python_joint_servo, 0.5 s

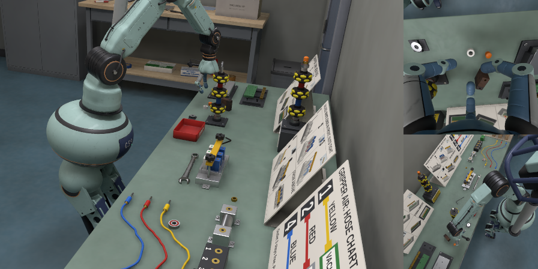R joints -54 30 101 -10 43 4, 296 416 93, 3 3 -100, 56 83 5, 47, tips 0 -37 139, 24 14 133, -25 14 133. Torso joints 280. Base. Camera 634 -1489 755, -16 89 -42, 97 21 8
arm.servo_j([-0.937, 0.521, 1.760, -0.171, 0.743, 0.076])
arm.gripper.move(0.047)
arm.move_thumb(0.000, -0.037, 0.139)
arm.move_index(0.024, 0.014, 0.133)
arm.move_middle(-0.025, 0.014, 0.133)
torso.move(0.280)
base.move(0.000, 0.000, 0.000)

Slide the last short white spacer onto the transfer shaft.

arm.servo_j([-0.929, 0.601, 1.721, -0.148, 0.752, 0.023])
arm.gripper.move(0.040)
arm.move_thumb(0.000, -0.032, 0.135)
arm.move_index(0.023, 0.013, 0.133)
arm.move_middle(-0.023, 0.014, 0.133)
